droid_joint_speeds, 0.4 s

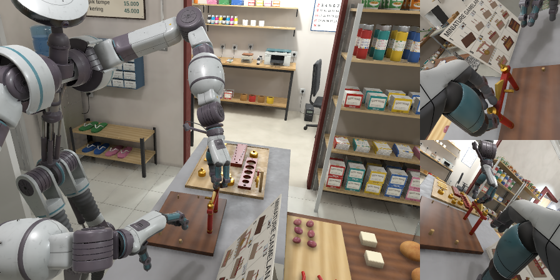R joints 22 50 -2 97 108 -66 -64, 620 -356 994, 22 43 -87, 37 79 49, 119, tips 21 -14 152, 30 130 154, 6 130 154. L joints 128 21 -141 104 72 -14 49, 683 -21 1016, -1 0 -100, -66 75 0, 19, tips 22 -39 153, 33 -77 155, 9 -78 154. Torso joints 543. Base. Camera 909 -969 1620, -24 88 -41, 96 28 4

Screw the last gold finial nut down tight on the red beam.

[-0.01, 0.00, 0.00, -0.01, 0.00, 0.00, -0.01, 0.00, 0.000, 0.000, 0.000, 0.000, 0.000, 0.000, 0.000, 0.000, 0.000, -0.23, 0.18, 0.35, 0.08, -0.45, -0.53, 0.55, 0.84, 0.000, 0.000, 0.000, 0.000, 0.000, 0.000, 0.000, 0.000, 0.000, 0.003, 0.000, 0.000, 0.000]
